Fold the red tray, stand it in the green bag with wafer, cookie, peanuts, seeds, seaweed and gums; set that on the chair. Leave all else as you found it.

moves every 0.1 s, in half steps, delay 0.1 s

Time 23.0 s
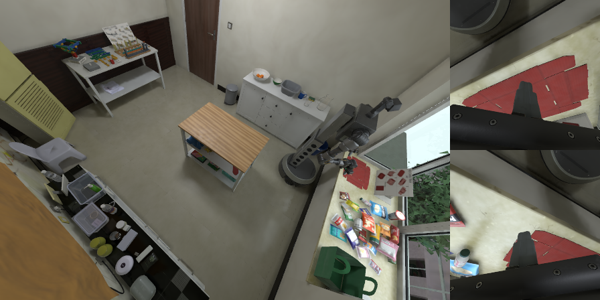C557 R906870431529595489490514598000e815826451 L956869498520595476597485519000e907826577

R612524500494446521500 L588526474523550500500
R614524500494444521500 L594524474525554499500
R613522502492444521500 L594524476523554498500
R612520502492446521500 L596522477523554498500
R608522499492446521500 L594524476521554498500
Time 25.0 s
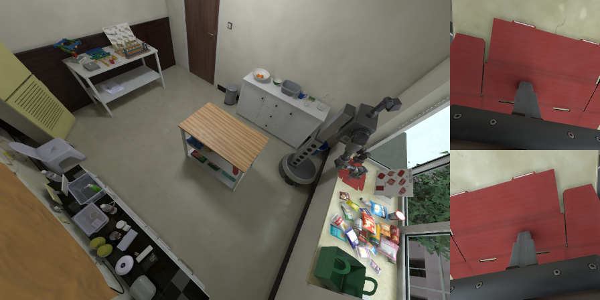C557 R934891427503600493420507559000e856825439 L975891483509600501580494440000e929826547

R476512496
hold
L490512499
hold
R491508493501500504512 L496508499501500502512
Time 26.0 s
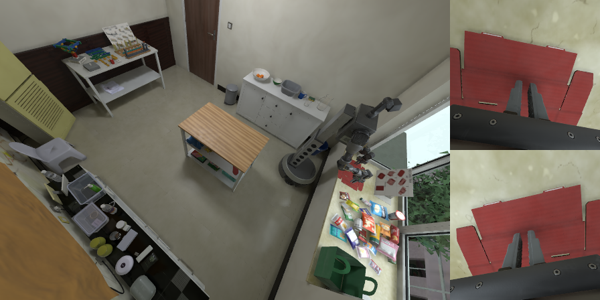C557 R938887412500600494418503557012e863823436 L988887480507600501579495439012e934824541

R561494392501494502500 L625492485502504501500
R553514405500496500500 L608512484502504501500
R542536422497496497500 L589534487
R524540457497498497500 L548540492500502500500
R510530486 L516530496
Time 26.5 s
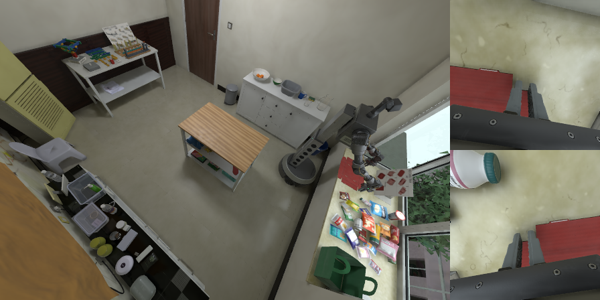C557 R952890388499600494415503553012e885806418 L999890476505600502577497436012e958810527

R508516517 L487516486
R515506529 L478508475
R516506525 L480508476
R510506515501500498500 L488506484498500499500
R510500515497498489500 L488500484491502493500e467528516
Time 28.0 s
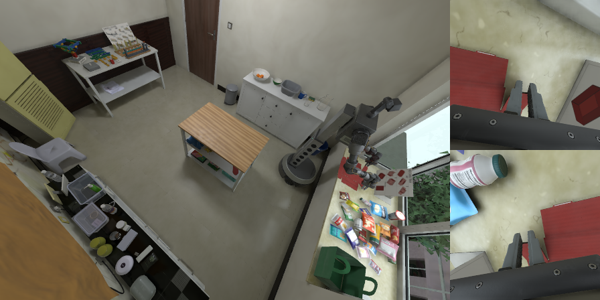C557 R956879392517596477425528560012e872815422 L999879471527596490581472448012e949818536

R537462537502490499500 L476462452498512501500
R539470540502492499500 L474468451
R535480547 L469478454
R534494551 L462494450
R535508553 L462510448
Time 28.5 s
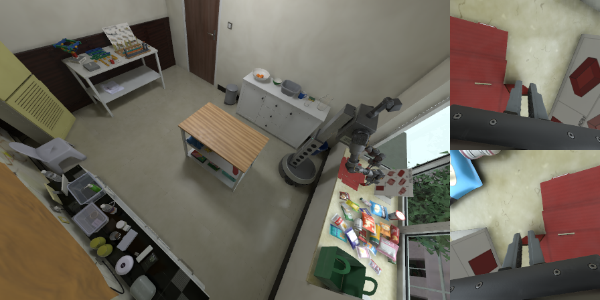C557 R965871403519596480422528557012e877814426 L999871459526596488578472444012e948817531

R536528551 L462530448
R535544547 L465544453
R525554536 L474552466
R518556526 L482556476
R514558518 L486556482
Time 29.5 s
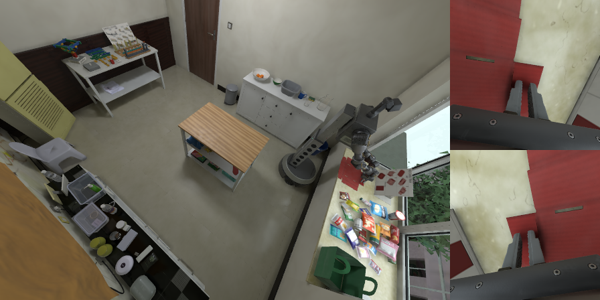C557 R975887417519596480422528557012e891807433 L995887445526596488578472444012e946813518

R481424472 L520424526
R465420453 L534420549
R447442427 L553442573
R440472417 L558474582
R456494440 L542494559
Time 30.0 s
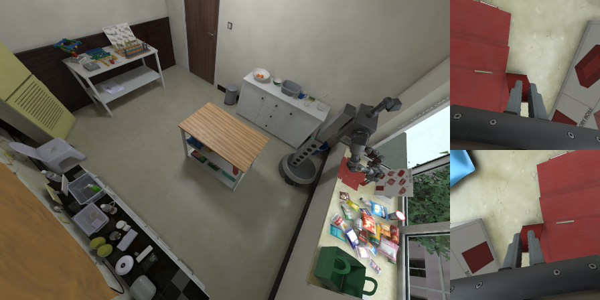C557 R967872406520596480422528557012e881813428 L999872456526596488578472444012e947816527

R482498474
L503500503
hold
hold
hold
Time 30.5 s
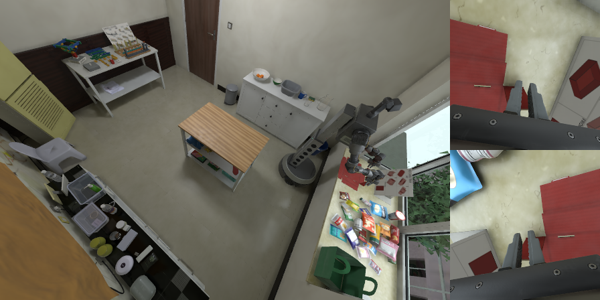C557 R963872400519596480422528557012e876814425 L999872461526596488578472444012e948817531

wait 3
R452512518501498502500 L468512541499502502500
R403522537505496505500 L436522582499504502500
R373528548505494504500 L414528607501504504500
R375522546504494501500 L414522607505504505500
R371530545506494508500 L414530607509504511500
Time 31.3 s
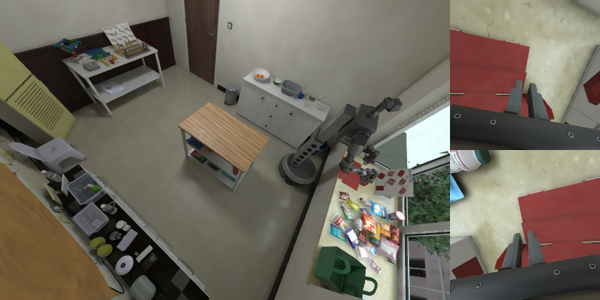C557 R944875408518597483420525555012e855824433 L995876478523596487577474442012e934825549

R374530544510496517500 L415530605514504516500
R371530545511496522500 L412530609516504519500
R373532546511496522500 L414532607516504517500
R389546542510496517500 L424548593513502514500
R418560533507496512500 L442560569509502511500
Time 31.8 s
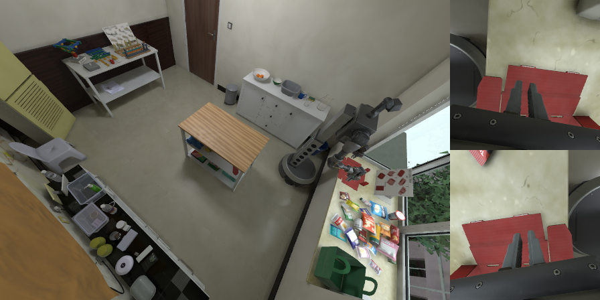C557 R912883419505600491416509553012e835828448 L973883505510599498577491437012e913828564

R453556520 L467554538
R485538510 L487536511503500503500
R508516515 L489516487
R520508526 L483510472
R520508526502500501500 L481510472
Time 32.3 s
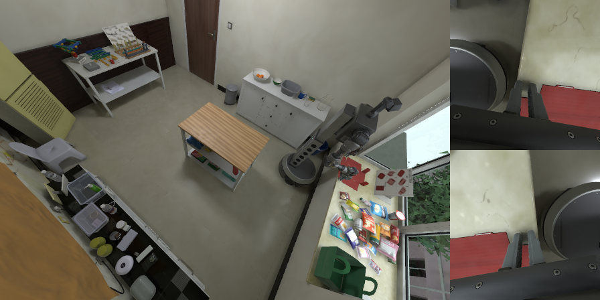C557 R904892424501600493415504552012e831827445 L966892511507600502577496437012e913827568

R512506516501500498500 L487508480
R511500513499500489500 L488502482491502495500
R511492511493498479500 L490494483483502487500e484496537
R513486512488498470500e438484437 L490488483475502477500e494488567
R512482516485498465500e442472403 L490484483473500472500e516480583
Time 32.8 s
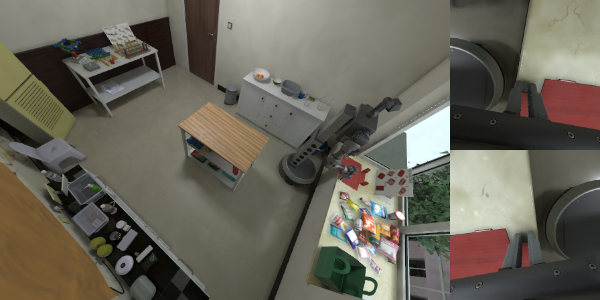C557 R905892425504599489416510553012e827827441 L966892510512599500578491438012e914827573

R509480519490510475500e469476423 L486482482478490482500e529482560
R511478522497520487500e497490464 L484478481487480494500e527492522
R516468525504516495500e507500496 L483468479494484500500e518498501
R517458528e506504508 L480458474e513500497
R522450533 L477450469
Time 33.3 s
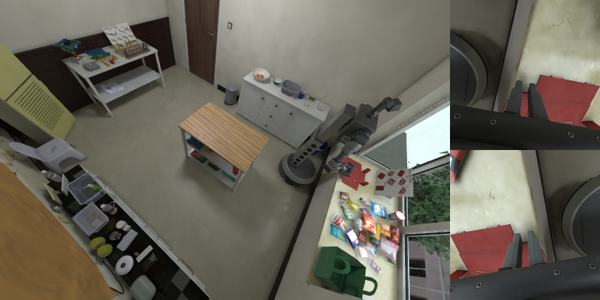C557 R905885426516596477424527559012e820822424 L965885510527596492581472448012e925822586

R527448537 L475448464
R536452537508494502500e529518552 L475454454499506510500
R542460536512490508500e542524574 L477460448504510516500
R539470540511492507500e547516555 L474468445503508511500
R537478546e547506519 L471478446501504504500
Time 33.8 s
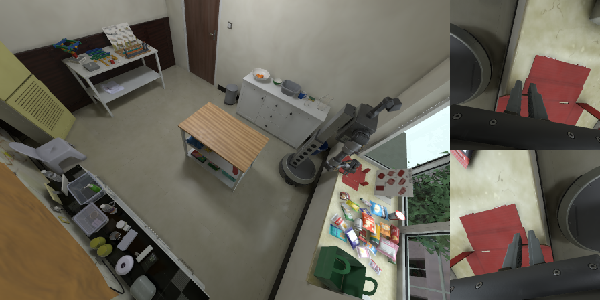C557 R912873433514598483421522557012e828826435 L960873500521597492580478444012e926825577

R538494550e546500498 L466494449
R538510552e546500498 L464510449
R538528552e545500502 L462526448
R535542547 L466542451
R525554536 L473554462
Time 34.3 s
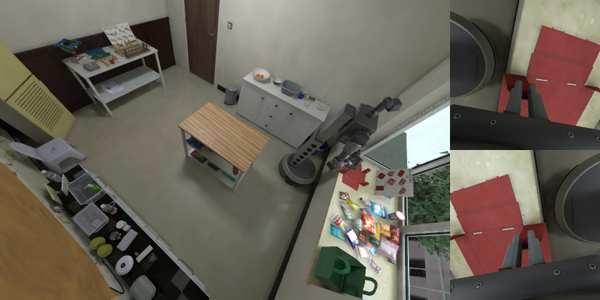C557 R921875446514598484420521557012e840826434 L951875487520598492580479444012e932825567

R517558528 L480558474
R513558520 L484558481
R510550517 L488550484
R506532510 L494532490
R503506503 L499506496
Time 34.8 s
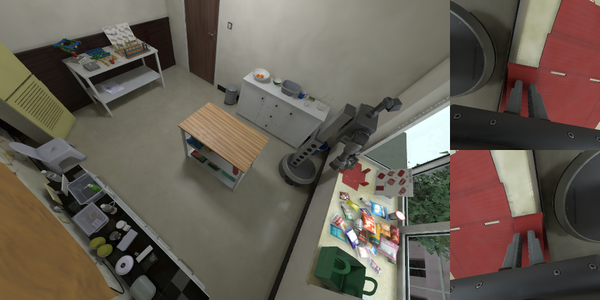C557 R925888452514598484420521557012e845826435 L947888481520598492580479444012e930826563

R501474498 L502476501
R496446493 L506448508
R480424474 L520424526
R466420451 L532418548
R449442428 L550442574
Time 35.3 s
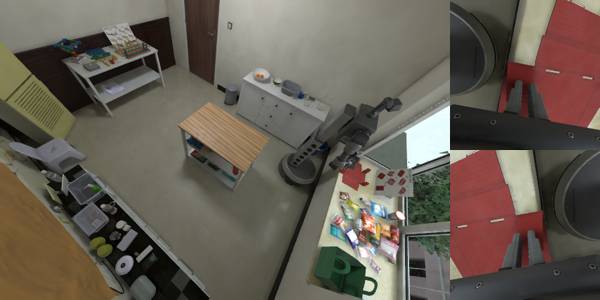C557 R923877449514598484420521557012e840826435 L949878484520598492580479444012e931825568

R442474418 L558474584
R458494441 L540494559
R482500476 L516498523
R497500495 L505500504
hold
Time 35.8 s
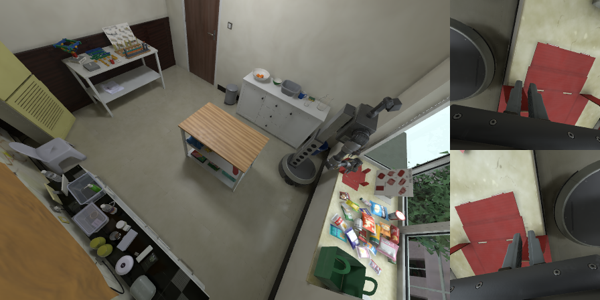C557 R914872436514598484420521557012e829826436 L958872497520598491580479444012e925825576

hold
hold
R508508455501498504518 L545508508505502504518
R515518409502498509500 L593516517509504507500
R516522388505498512500 L610522522508504508500
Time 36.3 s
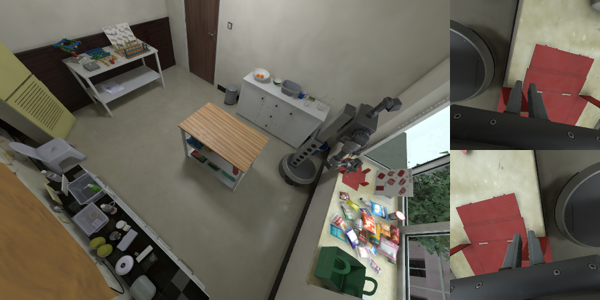C557 R915873430512598484420519556019e832827439 L964873499518598494580481443013e921827570

R519524387507496512500 L613524521508504508500
R527532393509496513500 L611532512509504511500
R535544404508498515500 L604544500511504513500
R537562425509498513500 L584562490510502515500
R531572446508498510500 L561574488507502512500
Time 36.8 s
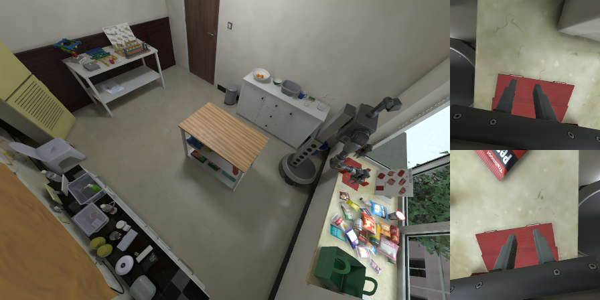C557 R922882403501600492417505555030e852825438 L992882501508600501579495439030e930826549

R518560474505498505500 L531560492505502505500
R508536494 L508538494
R510514517 L490516485
R519506530 L478508473
R519506528 L478508473
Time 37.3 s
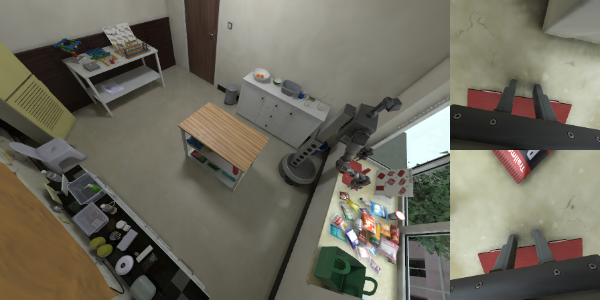C557 R925892400497600495416500554030e859823434 L997892499504600504579500438030e935824544

R512504516501500498500 L488506482498500501500
R511498513498500491500 L490500485493502496500
R511490513494498484500 L489494487486502490500
R511486513488498476500 L489488487480502482500
R510484517487498472500 L488484484479502480500e446512524
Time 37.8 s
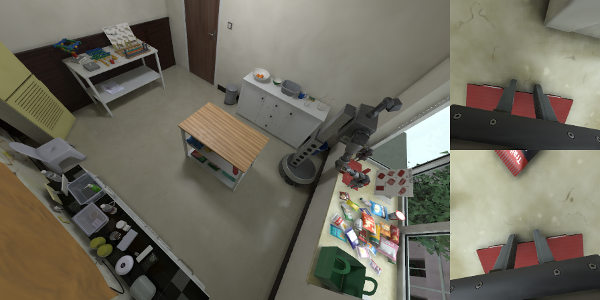C557 R926892400500600491417505556030e856824435 L996892498508600503579495439030e933825546

R511482522491504479500 L484482483483496485500e459508514
R513480522499510489500 L483480481491488493500e479504502
R516476523504510495500 L485478479e492502498
R518472526 L484476477
R521468529503496497500 L481470472495504503500
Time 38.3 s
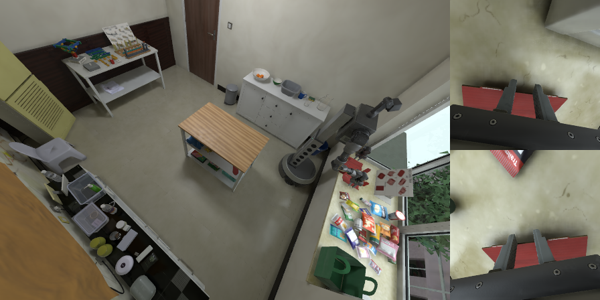C557 R927886402510598483422519560030e847826435 L995886497520598496581481445030e928827552

R524472532503492497500 L478470467495506503500
R525480536 L475478464
R528488541 L471488461497502503500
R530500543 L470502459
R527510538 L473510462
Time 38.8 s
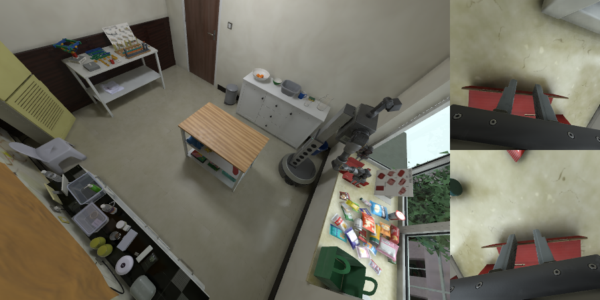C557 R931879408512598484420519557030e850826436 L991880490519598494580481443030e929827551

R518508526 L482508474
R503502505502500499500 L493502494
R480500474505500504500 L518500526503500505500
R462502448508500508500 L538502552506500510500
R460514443509498513500 L542514557509502513500
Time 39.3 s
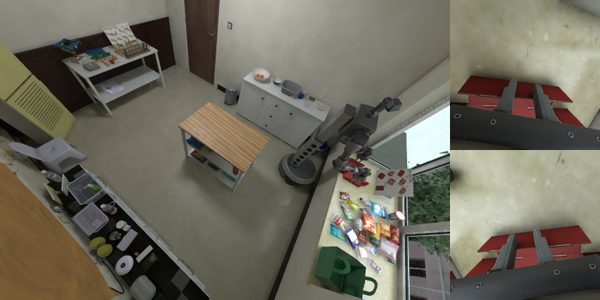C557 R933881411511598485420517557030e852825437 L989881488517598494580482443030e929826550

R469530454510496515500 L531530546510504515500
R485548473510494515500 L518548524512506516500
R498556493510494515500 L505558504511506513500
R515540521 L487540478506504508500
R529516539 L471516461
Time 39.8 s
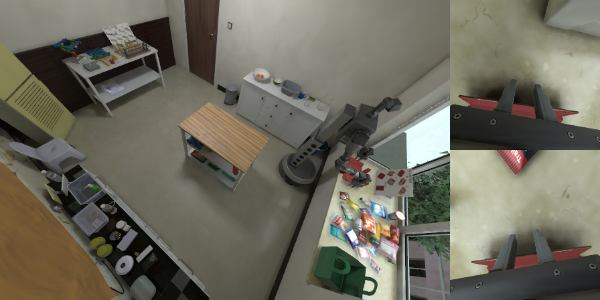C557 R927890402499600495417502555030e858824436 L995890496505600503579498439030e933825544

R530502548 L465502455
R530500543 L468500458
R525500536 L475500464
R520500526498498499500 L483500472501500498500
R510492515491500487500 L488492484491500487500
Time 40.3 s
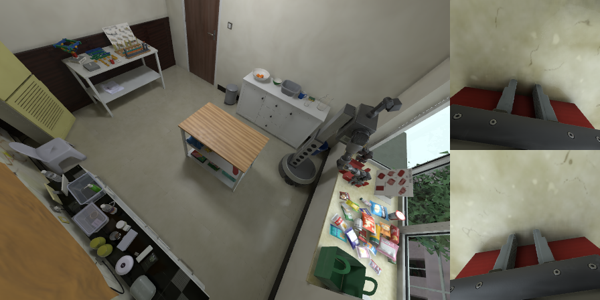C557 R934892411498600495416501555030e863823438 L988892487503600503579499438030e933824539

R512482518486498475500e453514512 L488482482483502479500
R513472522489504478500 L483472481484496483500
R513466527495510486500 L481466478490490491500
R519464528500506494500 L480464474494494498500
R521466531503496497500 L479466471496504501500
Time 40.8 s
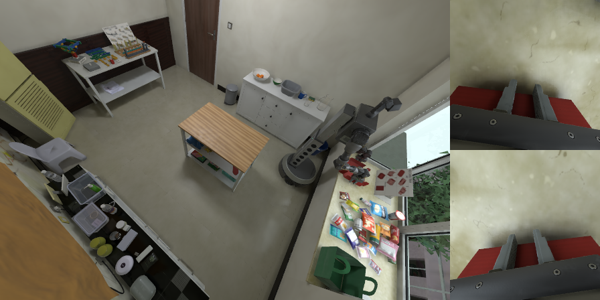C557 R935885413509599485421516559029e855824437 L987885485516599497582485444030e930826547

R525468536 L474470466
R526474540 L471474461
R528482541 L471482461
R524490532 L480490467
R516496519 L487496480
